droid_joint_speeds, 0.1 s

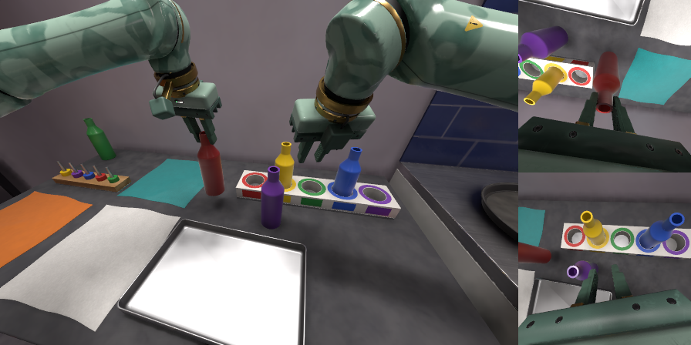R joints 128 21 -82 98 -125 109 27, 550 -24 1065, 42 13 -90, 30 -95 0, 26. L joints 136 44 -93 98 135 -113 86, 577 218 1074, 34 -3 -94, 9 100 0, 25. Torso joints 187. Base. Camera 224 18 1236, 81 16 -57, 20 -98 0

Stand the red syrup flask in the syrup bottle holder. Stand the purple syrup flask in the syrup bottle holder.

[-0.02, 0.00, 0.03, 0.46, -0.20, -0.06, 0.42, 0.45, -0.06, -0.23, 0.01, -0.24, -0.05, 0.04, -0.03, 1.00, 0.000, 0.000, 0.000, 0.00]
